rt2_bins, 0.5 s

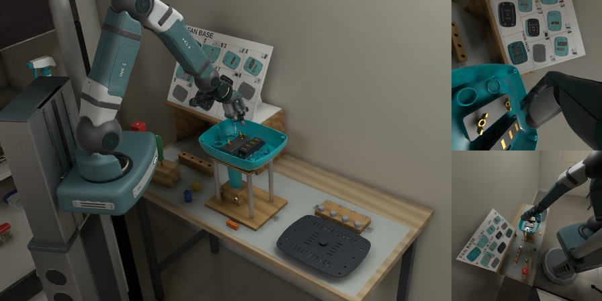R 352 404 308, 36 -8 -93, 15 99 -3, 0, tips 23 46 82, 17 51 125, 6 44 76. Base. Camera 659 -1098 1194, -20 82 -54, 98 19 -7

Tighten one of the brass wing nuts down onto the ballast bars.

0 131 130 128 138 155 91 255 126 126 127 128 127 128 128 128 128 128 128 128
